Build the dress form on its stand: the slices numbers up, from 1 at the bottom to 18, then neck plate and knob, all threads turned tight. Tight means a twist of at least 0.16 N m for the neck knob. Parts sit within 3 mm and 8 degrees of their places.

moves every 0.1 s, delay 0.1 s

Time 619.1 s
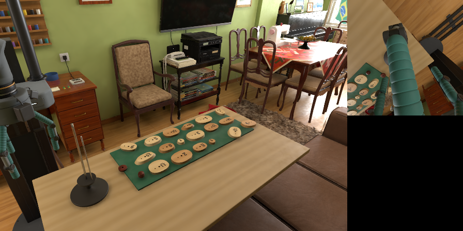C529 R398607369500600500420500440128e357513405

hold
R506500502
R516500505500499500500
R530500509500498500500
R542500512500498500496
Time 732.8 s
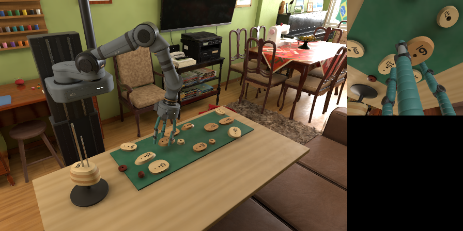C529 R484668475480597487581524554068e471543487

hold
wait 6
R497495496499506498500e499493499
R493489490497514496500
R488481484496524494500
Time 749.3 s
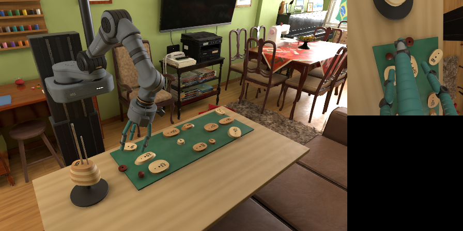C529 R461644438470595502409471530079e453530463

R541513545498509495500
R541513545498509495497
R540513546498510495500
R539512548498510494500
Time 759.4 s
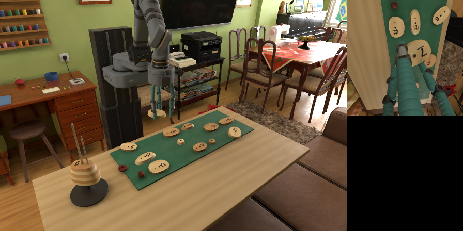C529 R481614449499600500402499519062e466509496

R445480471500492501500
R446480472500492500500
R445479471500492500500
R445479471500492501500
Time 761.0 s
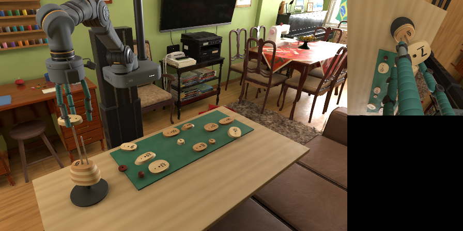C529 R419597409498600500401498485062e428522468

hold
hold
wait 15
R501503501
R501506501
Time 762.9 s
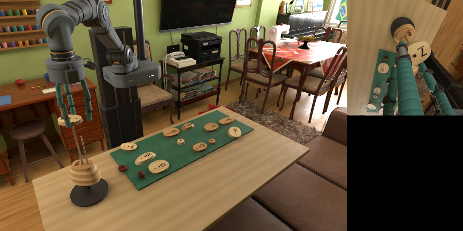C529 R419597408498600499401498485062e428522468

R501508501
R500507500
R500504500
hold
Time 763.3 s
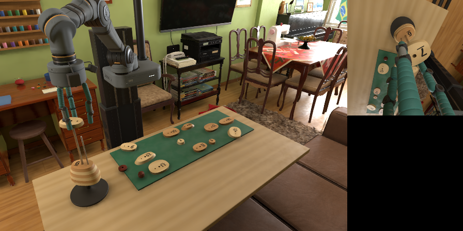C529 R419600409498600500401498486062e428522468

hold
hold
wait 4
R500501500
R500506500
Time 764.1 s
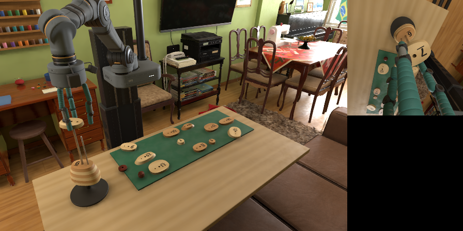C529 R419601409498600499401498485062e428522468

R500513500
R500520500
R500524500
R500525500
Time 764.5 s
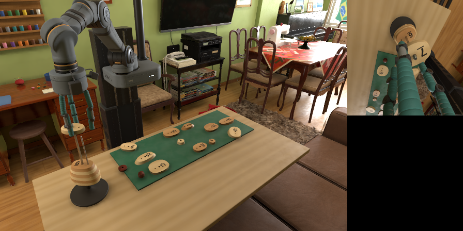C529 R419609409498600500401498485062e428523467

R500524500
R500520500
R500515500
R500509500499500506500
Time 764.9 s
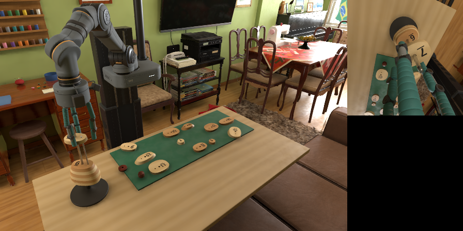C529 R419618409498600500401498486062e429525465

R501505500499500513500
R501503500498500516500
R500504500498500516500
R500504500499500515500
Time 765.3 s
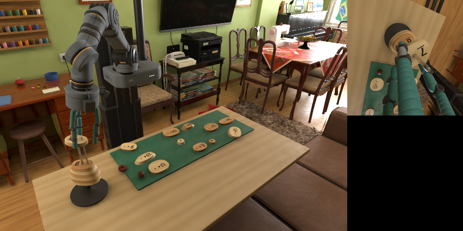C529 R420620409477597496404476486063e439524466

R500504500499500514500
R499503500499500508500
R499501500500500501500
R498500501501500494500
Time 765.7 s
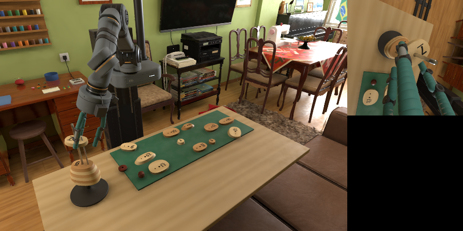C529 R420621409465593494408464487062e445525466

R498499500501500490500
R499498500501500492500
hold
hold
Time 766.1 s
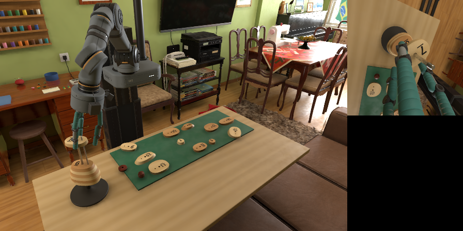C529 R420620409474597496404474486062e440525466

hold
hold
hold
hold
hold
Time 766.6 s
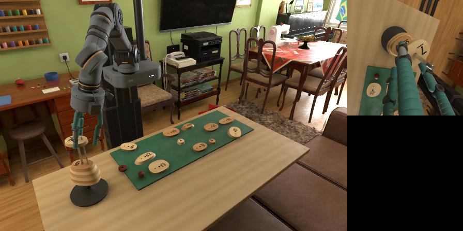C529 R420620409474596496405474486062e440525466

R499509500
R499520500500501500500
R500532500499501500500
R500539500499501500500
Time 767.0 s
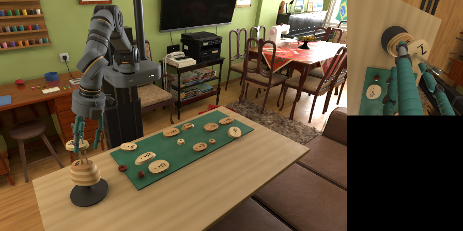C529 R420628409474596496404474487062e441528463

R500538500
R500533500499501500500
R500525500
R500516500499500500512
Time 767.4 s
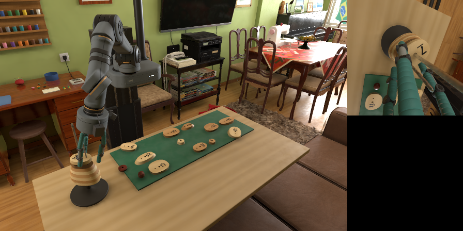C529 R420643409474596496404473489062e441535459

R500508500
R500503500
hold
hold
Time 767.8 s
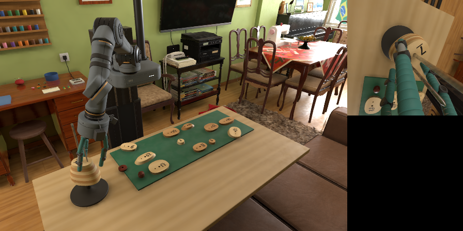C529 R420645409474596495404473489074e441536458

R503491501
R509482501
R528480503
R547485507500501500503
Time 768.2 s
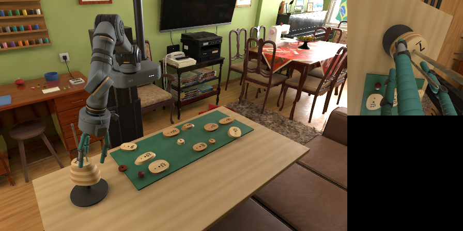C529 R425639410474596495404474489074e444532461

R558496515500505499500
R559506524500508498506
R557513529499510498500
R556516531499511497504
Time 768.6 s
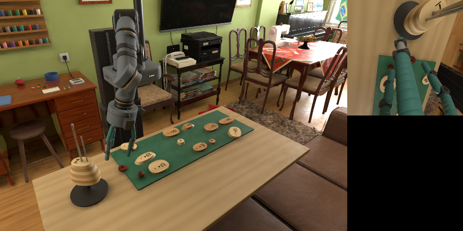C529 R450640420476597496403476499081e460530467

R557517532500512497500
R557517531500512497503
R557517531500511497500
R556517532500511497504
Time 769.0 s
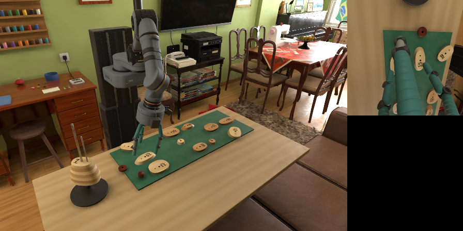C529 R474648435479598500404479517087e476531472

R556516532499512497500
R557517532500512497504
R557517531500511497500
R556517531500511497503
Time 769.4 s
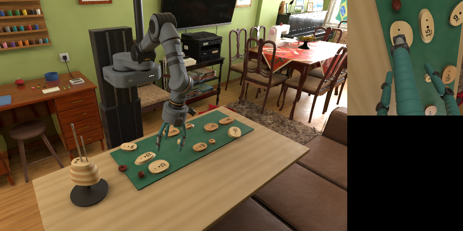C529 R499655450483598503408483534094e493536479

R556516531500511497500
R557516531500511497503
R556516531500511497500
R553517530500511497500
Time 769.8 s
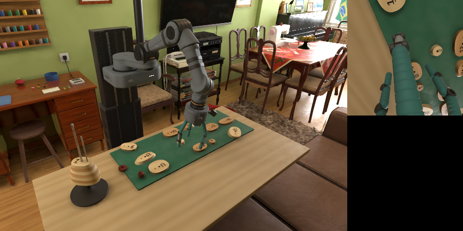C529 R523663465486599506415485550101e508543488

R544520525500509497500
R533522518501507498500
R519522509501504498500
R507519502500501498503
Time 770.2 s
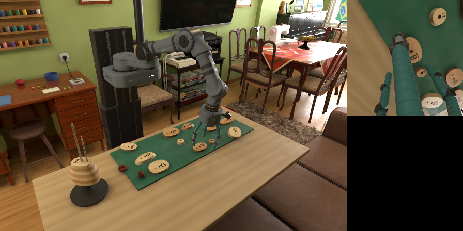C529 R537672474489599508420486559101e518553493

R501511499
R500503500
R500500500
hold
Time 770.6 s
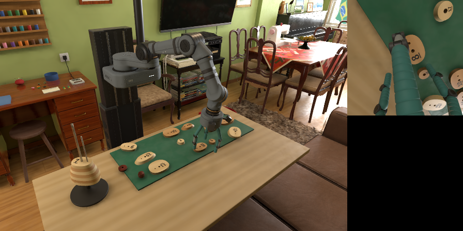C529 R538675474490599508420487559104e518554493

hold
hold
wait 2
R501507500
R501514501
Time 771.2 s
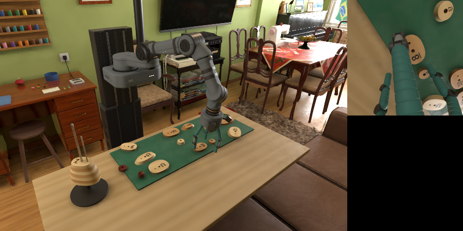C529 R538676474490599508420488559104e518555492

R501515501500499500500
R501513500500499500479
R500508500
R499504499
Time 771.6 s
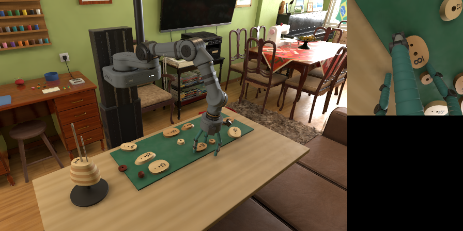C529 R538681475490599508420487558099e519560492

hold
hold
hold
hold
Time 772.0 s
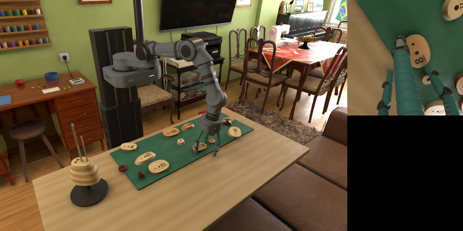C529 R538681474491599507419488558088e519560492

hold
R498502501500501501504
R498501501
R498498501
R499489501
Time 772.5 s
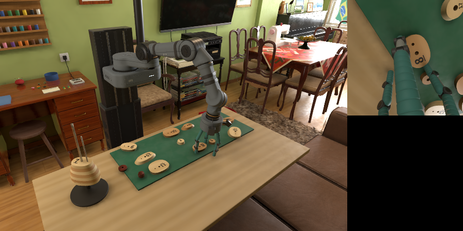C529 R538681475490599507420488559088e519559492

R500479500
R500475500
R500478501
R500488500
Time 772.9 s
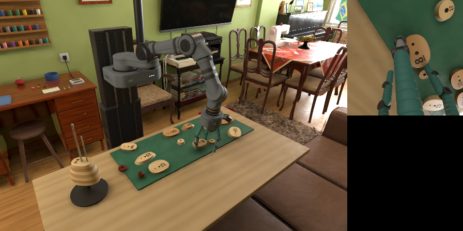C529 R538672474490599507420488559088e517552493

hold
R500500500
hold
R499499500500499500500
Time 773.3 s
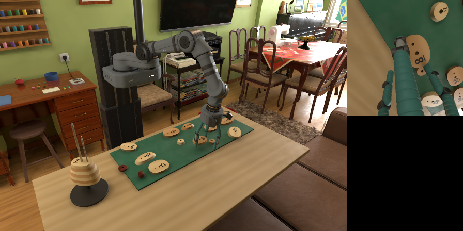C529 R538671475490599507420487559088e517551494

R493495496500496499500
R485490491500491499500
R473482486501486498500
R464476482501480498500
